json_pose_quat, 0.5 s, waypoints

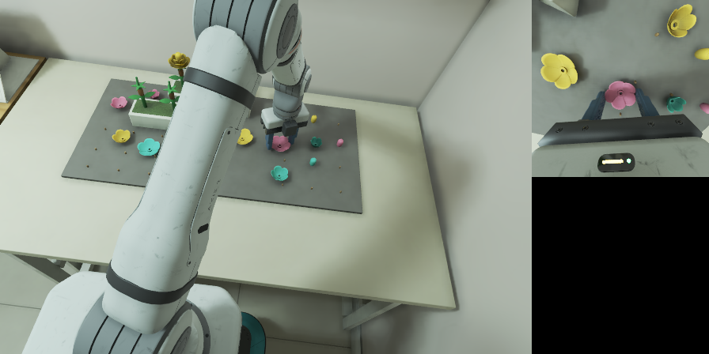R 589 -174 29, 0 0 -100, 42 -91 0, 55. Base. Camera 13 -130 738, 54 -2 -84, 9 -99 8
{"arm": {"position": [0.589, -0.174, 0.029], "rotation": [0.001, 0.976, 0.216, -0.001], "gripper": 0.055}, "base": [0.000, 0.000, 0.000]}

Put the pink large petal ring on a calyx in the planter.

{"arm": {"position": [0.593, -0.149, 0.092], "rotation": [0.001, 0.983, 0.182, -0.001], "gripper": 0.053}}
